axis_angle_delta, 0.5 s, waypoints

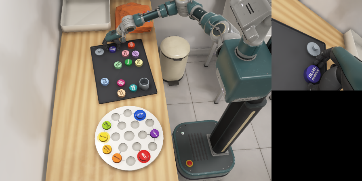R 566 -492 28, 0 0 -100, 97 -23 0, 49, tips 15 15 124, 23 79 126, 6 79 125, -10 40 66, -22 39 60. Base. Camera 532 599 1232, -5 -54 -84, -99 11 -1

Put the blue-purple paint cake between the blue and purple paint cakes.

position: 0.0 0.0 -0.2; rotation: -0.46 -0.80 -0.38 0.1; gripper: 3.5; thumb: 0.0 0.7 0.0; index: 0.0 -0.9 0.0; middle: 0.0 -0.6 0.0; little: 0.0 0.0 0.0
